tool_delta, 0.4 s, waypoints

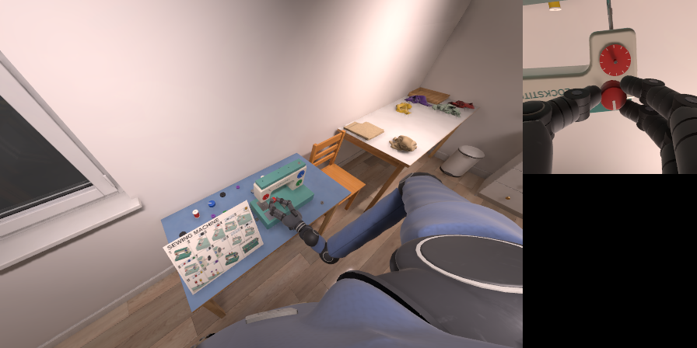R 76 797 574, -59 3 81, -80 -17 -58, 19, tips 0 -20 176, 15 20 178, -15 22 178. Base. Head -20 45. Camera 1745, 0 71 70, 100 0 0

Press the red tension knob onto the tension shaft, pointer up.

R527505514500497500486t500522491i500483493m500479492 B500500500
